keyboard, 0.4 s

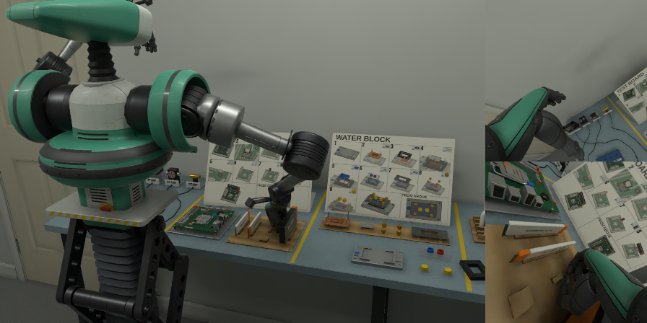R 78 732 1350, 13 99 3, -24 0 97, 10, tips 18 29 106, 18 65 108, 6 43 74, -10 41 66, -21 39 60. L -360 134 1640, 0 100 0, -33 0 -94, 96, tips 15 12 123, 21 -106 124, 4 -106 125, -13 -107 122, -28 -104 102. Base. Camera 735, -2 33 94, 100 5 0

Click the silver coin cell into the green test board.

R> f1 thumb 0 2 0 index 0 -1 0
